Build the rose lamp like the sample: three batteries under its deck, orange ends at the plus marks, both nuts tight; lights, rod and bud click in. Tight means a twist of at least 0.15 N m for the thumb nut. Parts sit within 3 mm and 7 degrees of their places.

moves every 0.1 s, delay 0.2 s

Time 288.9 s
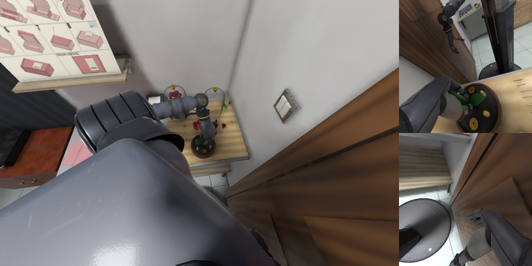C560 R547684218467590473560542568096t515488623i521606624m504606625r487607622l472604602e502612153 L508664330491599495453500588005t515466624i516438625m507456566r490458559l479459553e432608327 E551560

Lt500502500m500501503r500500502
Lt500502500m500502504l500500503
Lm500501504r500500502
Lt500501500m500501503r500500502l501502503
L500499500l501502503
L500493500m499500502r500500502l500501503
L500484500r500500502l500500502
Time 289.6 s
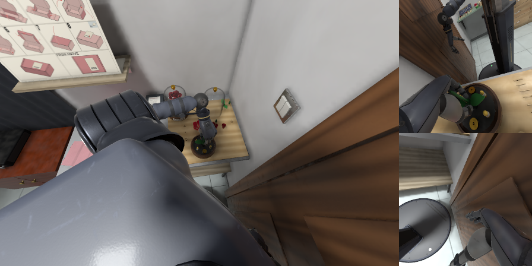C560 R547684218467590473560542568096t515488623i521606624m504606625r487607622l472604602e502612153 L508664330491599495453500588007t515469624i516437625m507457571r490459562l479460557e432608326 E551560

L500473500
L500463500t500501500i499499500m500499501r500501501
L501453501501497500500m500499501r500501501e495488508
L502451504502493499500m500499501e494488507
L510469519506484496500r500501501
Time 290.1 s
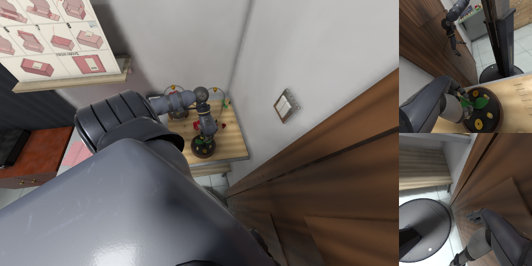C560 R547684218467590473560542568096t515488623i521606624m504606625r487607622l472604602e502612153 L508653330491599496453500588008t515470624i515437625m506457573r490459565l479461559e431605329 E551560

L518492536511475495500
L522512544513471495500
L523525544514471496500
L523532542514472498500
L523534540515472499500e519523487
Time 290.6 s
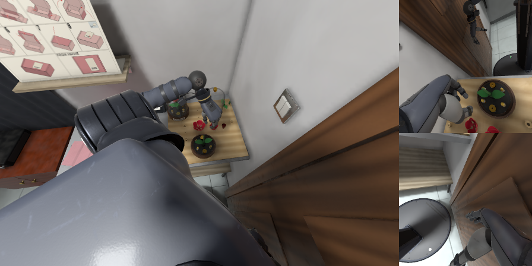C560 R547685218467590473560542568096t515488623i521606624m504606625r487607622l472604602e502612153 L515642344497600508426492567009t515470624i515436625m506457574r490460566l479461560e429603330 E551560

L523536539515472501500e525526486
L522536537515473502500e530525487
L519535532513476503500e531522488
L515532525511480504500e530519488
L510525515508486503500
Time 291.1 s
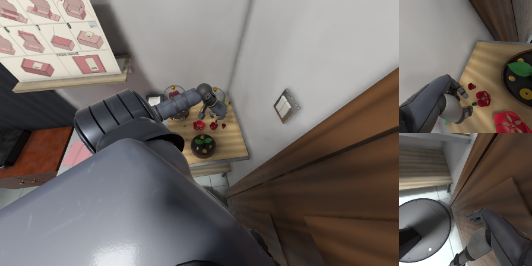C560 R547685218467590473560542568096t515488623i521606624m504606625r487607622l472604602e502612153 L526660367486595529403481517009t515470624i515436625m506457574r490460566l479461560e440615324 E551560

L506518507505492502500
L502509502
hold
L500501500
L500501500
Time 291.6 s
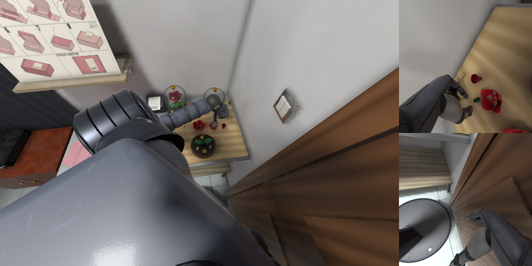C560 R547685218467590473560542568096t515488623i521606624m504606625r487607622l472604602e502612153 L530671375474590535403476492009t515470624i515436625m506457574r490460566l479461560e451621320 E551560

hold
hold
hold
L500505499
L499510499
L499513499
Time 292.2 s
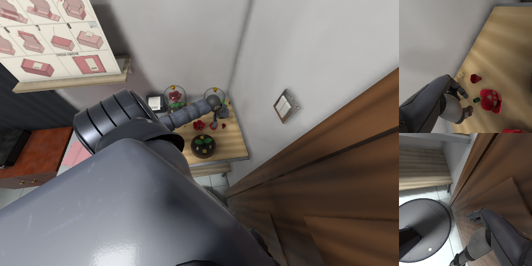C560 R547685218467590473560542568096t515488623i521606624m504606625r487607622l472604602e502612153 L530671374475590536403476493009t515470624i515436625m506457574r490460566l479461560e451621320 E551560

L500514499
L501512499
L500510500
L500506500
L500504500
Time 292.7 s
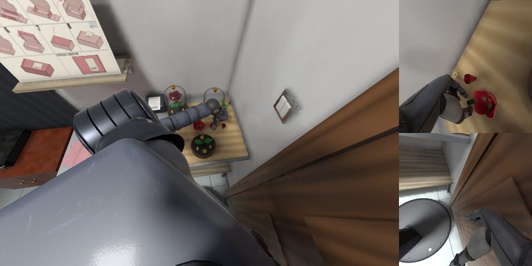C560 R547685218467590473560542568096t515488623i521606624m504606625r487607622l472604602e502612153 L530678374474590536403475493009t515470624i515436625m506457574r490460566l479461560e451622318 E551560

hold
hold
Lt500496500i500504500
hold
Lt500496500i500505500
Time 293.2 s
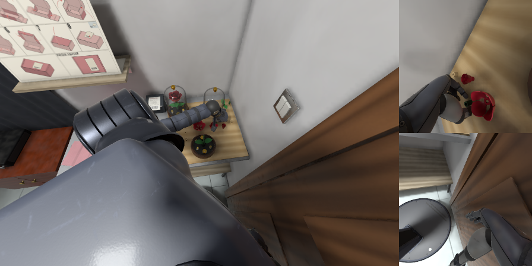C560 R547685218467590473560542568096t515488623i521606624m504606625r487607622l472604602e502612153 L530680374475590536403476493009t515470624i515436625m506457574r490460566l479461560e452622318 E551560

Lt500496500i500505500
Lt500496500i500505500
Lt500496500i501505500
Lt501498499i501503499
Lt501495498i501506497m500500497r500499498l500500498
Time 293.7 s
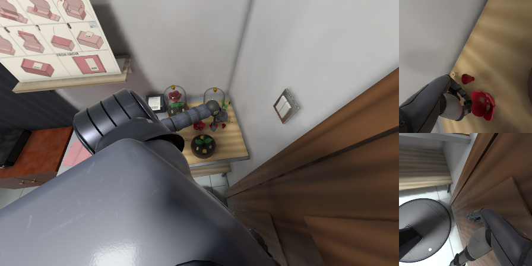C560 R547685218467590473560542568096t515488623i521606624m504606625r487607622l472604602e502612153 L530680374475590536403476493001t515465625i516442626m506456574r490460566l479461560e452622318 E551560

Lr500500497
Lt501493498i501507498m500500497l501500497
Lm500500497r500500497
Lm500500497r500500497l501499498
Lt501493498m500500497l500500498
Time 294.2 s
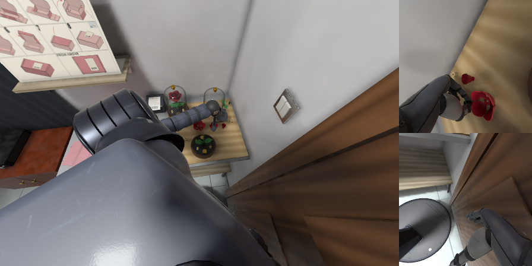C560 R547685218467590473560542568096t515488623i521606624m504606625r487607622l472604602e502612153 L530680374475590536403476493000t515464624i516444625m506456571r490460563l479461557e452622318 E551560

L500499500m500500497r500500497l500500498
L500492500m500500497l500500498
L499482498500502500500i501507498m500500497r499499498l500499498
L495471491500509500500
L490462482500515500500
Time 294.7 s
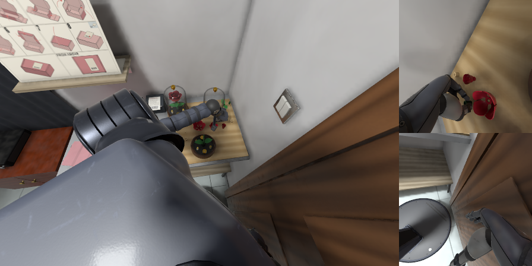C560 R547685218467590473560542568096t515488623i521606624m504606625r487607622l472604602e502612153 L530677374475590536403476493000t515464624i516444625m506456566r491460559l479460554e451622318 E551560

L484457471500519500500m500499499r500499499l500499499
L480457462500521500500e460478505
L477460456499522500500e459475503
L475463453499523500500e459470503
L474466451499523501500e460467502
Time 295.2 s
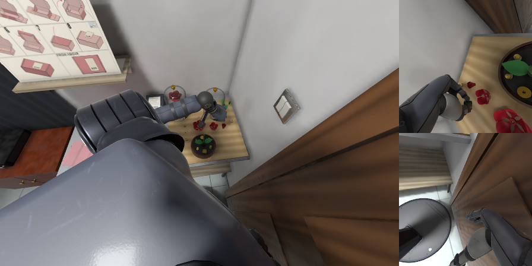C560 R547685218467590473560542568096t515488623i521606624m504606625r487607622l472604602e502612153 L523656360488590543406476523000t515464624i516444626m506455564r490459558l478459552e436614322 E551560

L474469450499523501500e463466500
L476476453499521501500e468469497
L479483459500518500500e474474494
L485495473500512500500e482484493
L492505485499507500500e491493494
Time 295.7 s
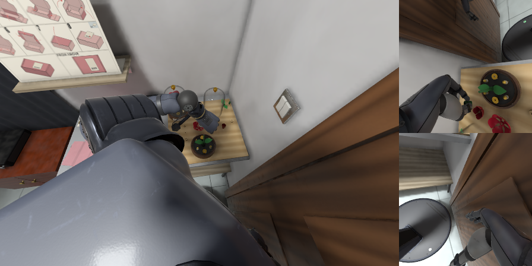C560 R547685218467590473560542568096t515488623i521606624m504606625r487607622l472604602e502612153 L511640334505590544423476559000t515464624i516444626m506455564r490459558l478459552e415597322 E551560

L497506494e497498497
L499503499499501501500e500500499
Le501500501
hold
hold
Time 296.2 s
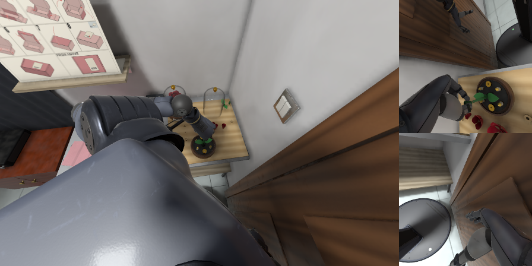C560 R547685218467590473560542568096t515488623i521606624m504606625r487607622l472604602e502612152 L507641328509590542429476567000t515464624i516444626m506455564r490459558l478459552e410592319 E551560

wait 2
L500500499
L499501498501500500500
hold
L499501498
L499502499500500499500
L500503500
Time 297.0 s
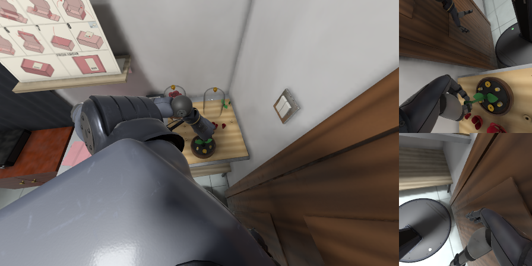C560 R547685218467590473560542568096t515488623i521606624m504606625r487607622l472604602e502612153 L507641328509590543429475566000t515464624i516444626m506455564r490459558l478459552e410592319 E551560

L500504500
L500504500
L500504500
L500504499
L500508499
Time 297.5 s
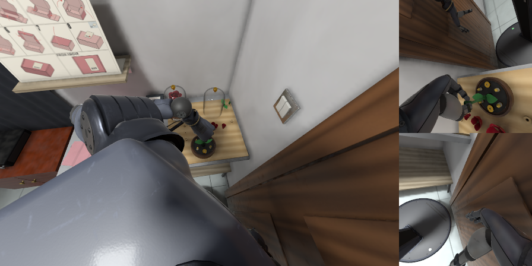C560 R547685218467590473560542568096t515488623i521606624m504606625r487607622l472604602e502612153 L507643328510590543429476566000t515464624i516444626m506455564r490459558l478459552e409593318 E551560

L500514500
L500522501
L500527501i500501499r500499500
L501527501t499498500m500501501
L501524500t499499500i500499500m500501502r500500501l501501501
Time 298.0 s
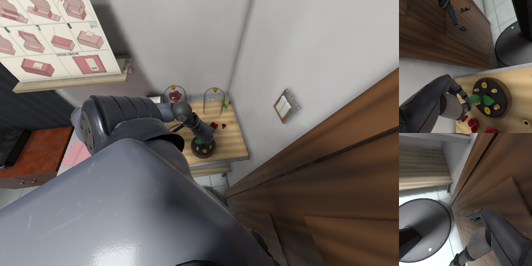C560 R547685218467590473560542568096t515488623i521606624m504606625r487607622l472604602e503612153 L507649328510590543429476566000t517460623i517449624m506455564r490459558l478459552e410595316 E551560

L501518500m500501502r500500502l501501502
L501512500m500500502e503507495
L501506501i500501500r500500501e502505496
Lt498498499i500502499
Lt498497499i500503499
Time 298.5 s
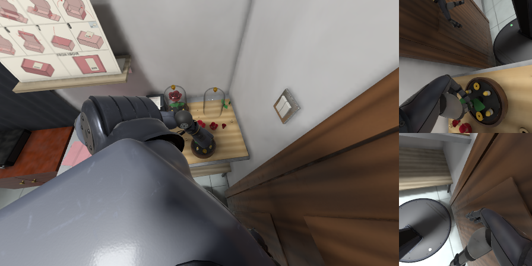C560 R547685218467590473560542568096t515488623i521606624m504606625r487607622l472604602e502612153 L507661328510590543429476566000t517461623i517447624m506456566r490458559l479460554e411599313 E551560

Li500503499m500500499r500500499l500500499
Lt498496499
Lt498499500i500499500m500500501r500500501l500500501
Lt498504501i499494501m500499503r500502503l501502503
Lt498508501i499490501m500501507r500501507l500501506
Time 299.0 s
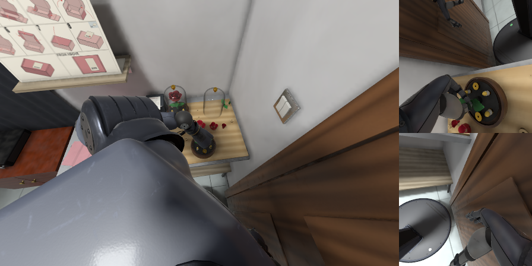C560 R547685218467590473560542568096t515488623i521606624m504606625r487607622l472604602e502612153 L507661328510590543429476566000t517461623i517448624m506456566r490458559l479460553e411599312 E551560

Lt498509501i499491501m500501506l500501504
Lt497507500l500500503
Lt498503500m500500502
Lt499500500
hold
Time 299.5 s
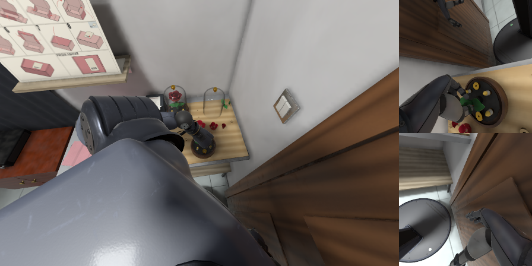C560 R547685218467590473560542568096t515488623i521606624m504606625r487607622l472604602e502612153 L507661328510590543429476566007t515469624i516438625m506457574r490460566l479461559e411599312 E551560

Lt501499500
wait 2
L500495499
L500488499
L500479500
L500473500
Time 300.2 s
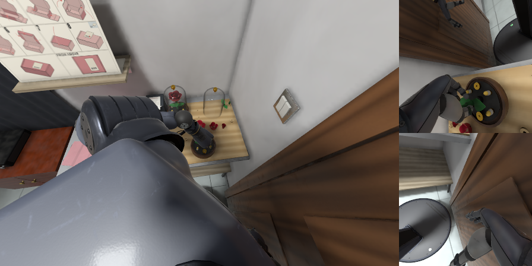C560 R547685218467590473560542568096t515488623i521606624m504606625r487607622l472604602e502612153 L507659328510590543429476566008t515469624i516438625m506456575r490460566l479461560e410599312 E551560

L500470500
L500471500
L500477500e499494506
L500485500e500497503
L500493500e500499502
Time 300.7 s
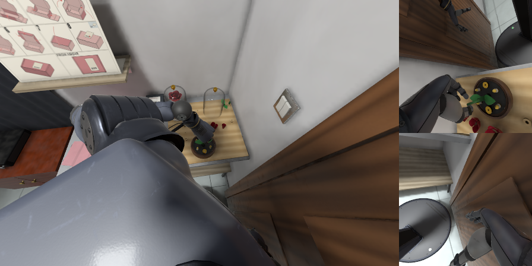C560 R547685218467590473560542568096t515488623i521606624m504606625r487607622l472604602e502612153 L507645328510590543429476566008t515469624i516438625m506456575r490460566l479461560e409593317 E551560

L500498500e500499501
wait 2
Li500499500
Lt500504501i500493502m500500504
Lt499517502i499479502m499495522
Lt500532501i502468501m497472543
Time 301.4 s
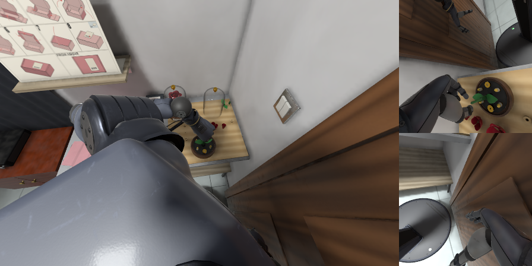C560 R547685218467590473560542568096t515488623i521606624m504606625r487607622l472604602e502612153 L507642328510590543429476566008t515469624i516438625m506456575r490460566l479461560e409592318 E551560

Lt500536498i506467498m498451543
Lt501527496i506476496m498445527
Li506488497m503465507
Lm503481501
hold
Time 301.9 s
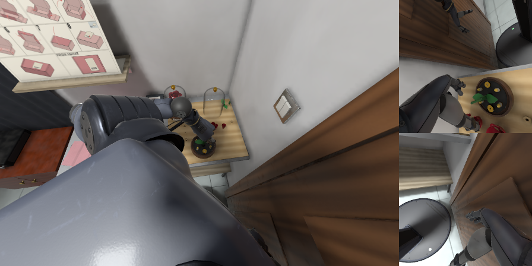C560 R547685218467590473560542568096t515488623i521606624m504606625r487607622l472604602e502612153 L507642328510590543429476566087t515507625i520398625m504412625r490460566l479461560e409592318 E551560

Lt500501500m501496500
hold
L500499500t500492502i500504501m500503500
L501494504499497500500t500482502i500512501m500512500
L503489510497492501500t500484501i500512500m500512500
L507485521495486501500t500489500m500512500
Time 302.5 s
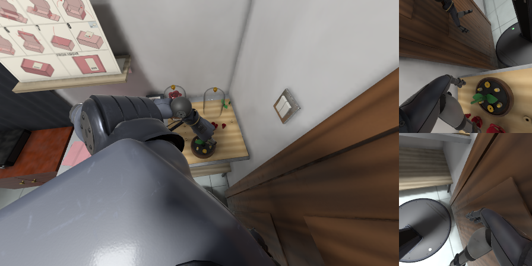C560 R547685218467590473560542568096t515488623i521606624m504606625r487607622l472604602e502612153 L507642328510590543429476566096t515511623i523396625m506394625r490460566l479461560e409592318 E551560

L511483533494481500500t500490499i501508499m500512500
L514482545492476500500t500486500i501512500m500512500
L516481552491473499500t500486500i500513500m500512500e525509521
L516482555491472498500t500489500i500512500m500512500
L516484556491472497500t500498500i500507500m500511500
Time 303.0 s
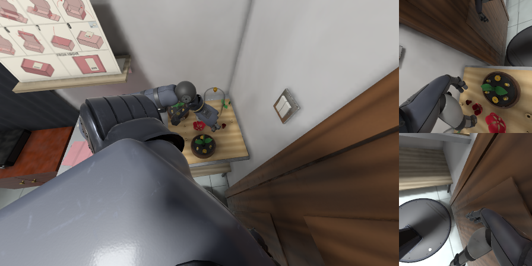C560 R547685218467590473560542568096t515488623i521606624m504606625r487607622l472604602e502612153 L511634342498594535413481545060t515489624i524414625m506414625r490460566l479461560e416594325 E551560

L516485557492471496500t500499500i500505500m500505500
L516486557492471495500t500501500i500501500m500501500
L516488557493472494500t500490498i499505499m500504498r500500499l500500499
L515491556494473493500t500499500i500501500m500501500r499500500l501500500
L513495550495476493500t500489498i499506499m500506499r500500498l500500499
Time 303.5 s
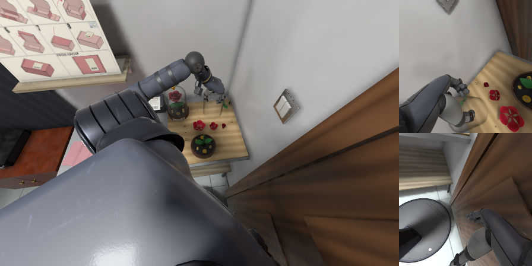C560 R547685218467590473560542568096t515488623i521606624m504606625r487607622l472604602e502612153 L519626371490599513401491496039t515480624i524426625m506427625r490460566l479461560e431597336 E551560

L511499543496479494500t500503501i500500501m500500501r500500501l500500501
L507504529498484496500
L504509515499490497500r500500501
L501508506m500499500
hold
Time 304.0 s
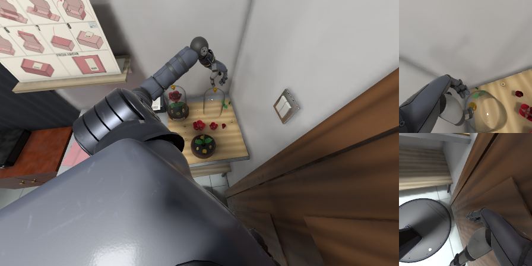C560 R547685218467590473560542568096t515488623i521606624m504606625r487607622l472604602e502612152 L526624396498600500410498456031t515475624i523429625m506430625r490460566l479461560e444599342 E551560

L500501500501500500500
hold
hold
hold
hold
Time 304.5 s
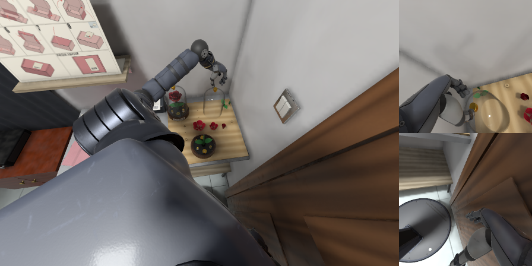C560 R547685218467590473560542568096t515488623i521606624m504606625r487607622l472604602e502612153 L527626397500600500412500452034t515478625i523429626m506429625r490460566l479461560e445600341 E551560

L497505499
L494511499
L495516500
L497516500
L498515500e500508493
L500512500
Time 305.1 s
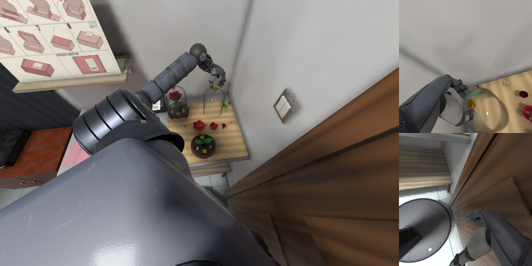C560 R547685218467590473560542568096t515488623i521606624m504606625r487607622l472604602e502612153 L525630397500600500412500453034t515478625i523429626m506429625r490460566l479461560e443602340 E551560

L501508500
L500504500
hold
L500501499
Lt500495500i500505500m500504500
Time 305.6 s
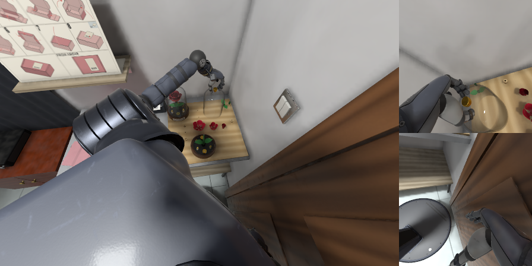C560 R547685218467590473560542568096t515488623i521606624m504606625r487607622l472604602e502612153 L525635397500600500412500453034t515478625i523429626m506429625r490460566l479461560e443604338 E551560

Lt500494500i500506500
Li500506500m500505500
Lt500495500i500506500m500505500
Lt500495500i500506500m500505500
Li500506500m500505500
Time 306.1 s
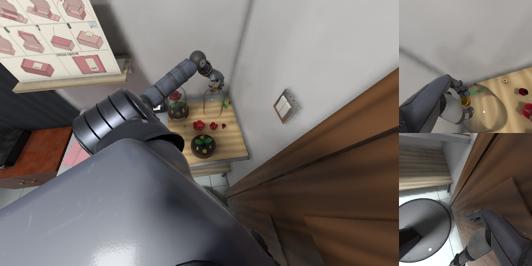C560 R547685218467590473560542568096t515488623i521606624m504606625r487607622l472604602e502612153 L525636397500600500412500453024t515473625i523434626m506433625r490460566l479461560e443604338 E551560

Lt499500500i500507500m500502500
Lt500495499i500503499m500502499l500500499
Lt501488497i499504498m500504498r500500497l501500498
Lt502482494i499506497m500506497l501500497
Li499507497r500500497
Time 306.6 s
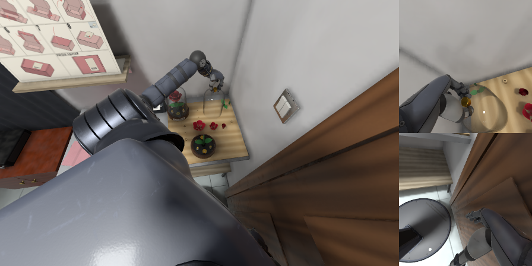C560 R547685218467590473560542568096t515488623i521606624m504606625r487607622l472604602e502612153 L525636397500600500412500452018t515471625i524440626m506437625r490460566l478461560e443604338 E551560

L500499500t501483494i499509497m499508497r500500497l501500497
Lt501484495r500500497
Lr500500497l501500498
Lr500500497l500500498
hold
